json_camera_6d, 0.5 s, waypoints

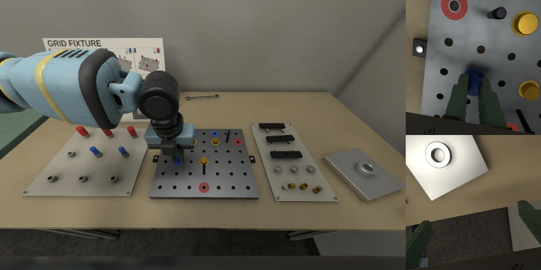R 522 86 257, -1 67 74, 100 0 1, 110. L -77 68 404, 1 67 74, 100 0 -1, 15. Base. Head 0 48. Camera 384, 0 -67 -74
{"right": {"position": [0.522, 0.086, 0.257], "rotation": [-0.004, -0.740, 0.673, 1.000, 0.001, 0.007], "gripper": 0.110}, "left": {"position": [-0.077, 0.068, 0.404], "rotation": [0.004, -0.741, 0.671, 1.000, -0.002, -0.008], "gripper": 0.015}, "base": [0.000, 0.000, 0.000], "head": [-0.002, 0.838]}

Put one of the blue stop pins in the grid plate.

{"right": {"position": [0.522, 0.086, 0.257], "rotation": [-0.004, -0.740, 0.673, 1.000, 0.001, 0.007], "gripper": 0.110}, "left": {"position": [-0.077, 0.072, 0.409], "rotation": [0.003, -0.741, 0.671, 1.000, -0.002, -0.007], "gripper": 0.030}, "base": [0.000, 0.000, 0.000], "head": [-0.005, 0.837]}
